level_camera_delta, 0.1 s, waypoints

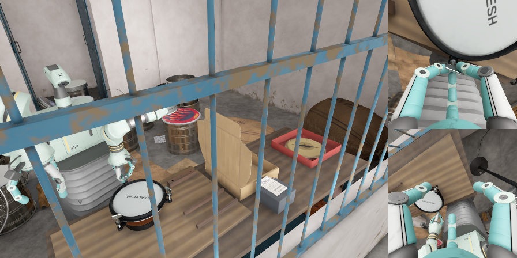R -419 417 495, 1 100 0, -93 1 36, 91, tips 0 -54 146, 47 27 147, -47 26 147. L -355 674 854, 0 100 0, -1 0 -100, 13, tips 0 18 147, 9 -9 144, -11 -7 145. Base. Camera 822, -3 46 89, 100 6 0

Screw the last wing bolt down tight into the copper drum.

R500500500500500500499t500500500i500500500m500500500 L501500501500516500501t500497499i505501502m498499501 B500501500
